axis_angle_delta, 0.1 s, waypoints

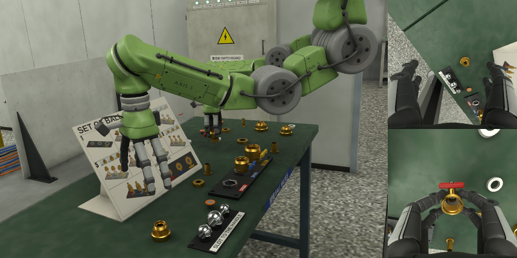R 583 -270 76, 0 0 -100, 25 -97 0, 20, tips 19 -18 145, 18 18 145, -18 19 146, -18 -20 146. L 414 432 215, 0 0 -100, 86 -51 0, 126, tips 18 74 147, 18 -74 147, -18 -74 147, -18 74 147. Base. Camera -46 1013 532, 47 -83 -29, -88 -47 -8

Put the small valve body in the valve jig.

right position: -3.3 8.4 2.9; rotation: 0.00 0.00 -1.00 44.8; gripper: 0.0; thumb: -0.1 1.0 -0.4; index: 0.0 -1.5 -0.6; middle: 0.0 -1.6 -0.7; ring: 0.0 1.8 -0.7
left position: 0.0 0.1 -0.1; rotation: -0.24 -0.97 0.08 0.2
base: 0.0 0.0 0.0
